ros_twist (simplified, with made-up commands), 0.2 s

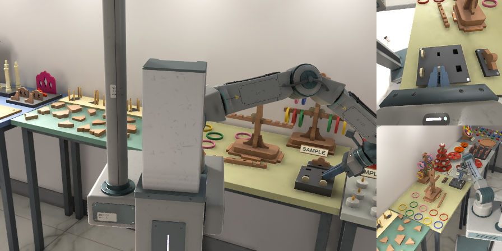R 273 -489 47, 24 69 -68, 94 -33 0, 4. Base. Camera -1018 -86 692, 93 6 -36, 8 -100 4

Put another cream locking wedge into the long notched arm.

twist: {linear: {x: -0.001, y: -0.001, z: 0.003}, angular: {x: 0.00, y: 0.00, z: 0.00}}
gripper: {position: 0.000}
cmd_vel: {linear: {x: 0.000, y: 0.000}, angular: {z: 0.00}}
